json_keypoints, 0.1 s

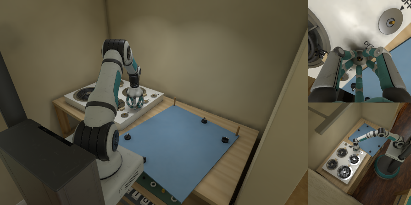R 640 290 87, 0 0 -100, -36 -93 0, 35, tips 0 -24 145, 25 -9 146, 16 22 145, -17 20 145, -25 -8 146. Base. Camera -222 -376 761, 74 44 -51, 52 -85 2
{"arm": {"points": [639.8, 289.8, 207.2, 649.5, 315.8, 87.2, 629.8, 264.2, 87.2], "thumb": [0.0, -23.9, 145.2], "index": [24.9, -8.8, 145.6], "middle": [16.0, 21.5, 145.5], "ring": [-16.6, 20.1, 145.3], "little": [-24.9, -7.6, 145.6]}, "base": [0.0, 0.0, 0.000]}

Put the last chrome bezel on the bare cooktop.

{"arm": {"points": [639.9, 289.8, 200.9, 647.3, 309.2, 81.0, 632.8, 271.4, 80.9], "thumb": [0.0, -12.8, 140.1], "index": [6.0, -2.5, 135.6], "middle": [4.3, 6.4, 135.5], "ring": [-4.3, 5.3, 135.3], "little": [-5.9, -1.8, 135.5]}}
